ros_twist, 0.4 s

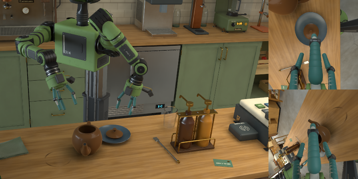R 539 251 240, 21 59 -78, 53 -74 -42, 70. L 265 403 153, 13 -22 -97, -47 -87 13, 70. Camera 1703 1117 999, -82 -39 -42, -45 89 7

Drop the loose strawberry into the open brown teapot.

right_twist: {linear: {x: 0.004, y: -0.002, z: 0.000}, angular: {x: 0.00, y: 0.00, z: 0.00}}
right_gripper: {position: 0.070}
left_twist: {linear: {x: 0.000, y: 0.000, z: 0.000}, angular: {x: 0.00, y: 0.00, z: 0.00}}
left_gripper: {position: 0.070}
